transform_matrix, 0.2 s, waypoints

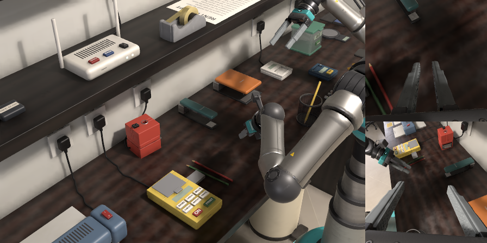R 417 -123 311, 13 79 -59, 89 -36 -28, 80. L 356 145 103, 55 -30 -78, -45 -89 1, 22. Camera -329 1203 1090, 54 -59 -60, -75 -67 -2
right matrix: 0.430 0.893 0.133 0.417 0.494 -0.356 0.793 -0.123 0.756 -0.276 -0.594 0.311; gripper: 0.080
left matrix: 0.697 -0.454 0.555 0.356 -0.346 -0.891 -0.295 0.145 0.628 0.014 -0.778 0.103; gripper: 0.022

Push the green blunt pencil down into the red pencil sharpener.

right matrix: 0.430 0.893 0.133 0.417 0.494 -0.356 0.793 -0.123 0.755 -0.275 -0.594 0.311
left matrix: 0.824 -0.143 0.548 0.368 -0.110 -0.990 -0.092 0.253 0.555 0.016 -0.831 0.072; gripper: 0.025
